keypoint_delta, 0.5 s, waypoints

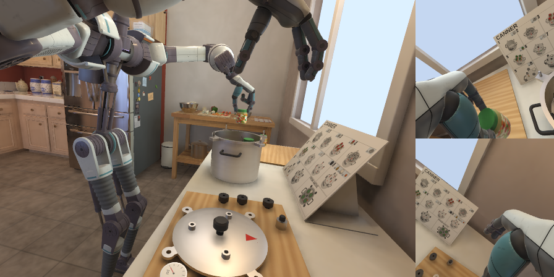R 134 -54 441, -1 100 0, 100 1 -9, 119, tips 21 -14 152, 34 129 154, 9 130 155. L 189 81 1043, 0 100 10, -100 1 -5, 25, tips 21 -25 153, 23 -86 155, 9 -56 79. Base. Camera 1213, 2 24 97, 100 -8 0

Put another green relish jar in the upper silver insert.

R499499500501501500501500500t500500500m499500500 L449468369507499494473500512t502482497i502518496m500500500 B500500500
